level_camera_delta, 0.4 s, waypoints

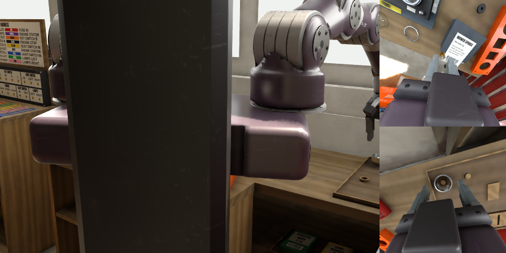R 573 374 1178, 17 97 19, 76 -1 -65, 72. L -132 304 1202, 0 100 1, 94 0 -35, 24. Base. Camera 470, 0 27 96, 100 1 0

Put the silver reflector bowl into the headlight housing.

R501506503502499499500 L500500499500500500498 B500500500
